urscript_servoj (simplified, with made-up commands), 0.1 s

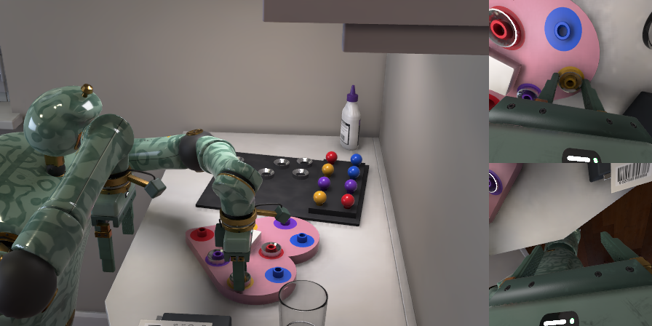R joints 155 48 -81 123 -91 133 -144, 369 -184 160, 0 0 -100, 0 -100 0, 110. L joints 126 -8 -83 61 -127 127 28, 575 -85 38, 1 2 -100, 4 -100 -2, 44. Torso joints 102. Base. Camera 713 -1133 808, -11 89 -44, 99 12 -1
right: servoj([2.7048, 0.8334, -1.4128, 2.1512, -1.5929, 2.3214, -2.5196])
right: rq_move(0)
left: servoj([2.1996, -0.1450, -1.4471, 1.0595, -2.2111, 2.2121, 0.4868])
left: rq_move(153)
set_torso([0.102])
set_base([0.000, 0.000, 0.0000])

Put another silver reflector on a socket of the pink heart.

right: servoj([2.7057, 0.8334, -1.4125, 2.1507, -1.5927, 2.3224, -2.5202])
left: servoj([2.1973, -0.1449, -1.4476, 1.0599, -2.2117, 2.2100, 0.4879])
left: rq_move(118)
set_base([0.000, 0.000, 0.0001])
